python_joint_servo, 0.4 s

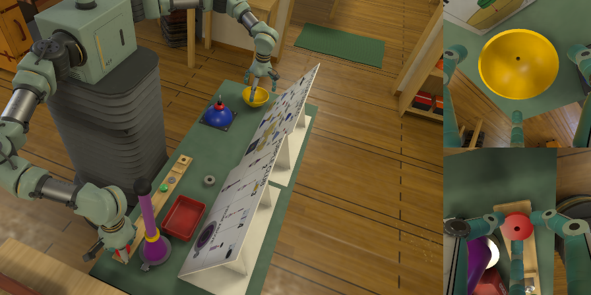R joints 77 73 -89 86 -121 93 25, 447 -527 26, 0 0 -100, -77 64 0, 36, tips 0 -26 147, 23 13 146, -22 13 147. L joints 95 42 -106 78 -112 94 -83, 577 302 84, 0 0 -100, 0 -100 0, 133, tips 0 75 146, 64 -37 147, -64 -37 147. Torso joints 291. Base. Camera 810 -808 915, -21 64 -74, 92 38 7
right.servo_j([1.339, 1.276, -1.556, 1.497, -2.110, 1.619, 0.437])
right.gripper.move(0.036)
right.move_thumb(0.000, -0.026, 0.147)
right.move_index(0.023, 0.013, 0.146)
right.move_middle(-0.022, 0.013, 0.147)
left.servo_j([1.660, 0.725, -1.842, 1.363, -1.955, 1.643, -1.444])
left.gripper.move(0.133)
left.move_thumb(0.000, 0.075, 0.146)
left.move_index(0.064, -0.037, 0.147)
left.move_middle(-0.064, -0.037, 0.147)
torso.move(0.291)
base.move(0.000, 0.000, 0.000)

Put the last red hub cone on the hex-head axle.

right.servo_j([1.366, 1.283, -1.552, 1.548, -2.129, 1.661, 0.462])
right.gripper.move(0.021)
right.move_thumb(0.000, -0.017, 0.144)
right.move_index(0.012, 0.007, 0.142)
right.move_middle(-0.011, 0.006, 0.142)
left.move_index(0.065, -0.037, 0.147)
left.move_middle(-0.065, -0.037, 0.147)
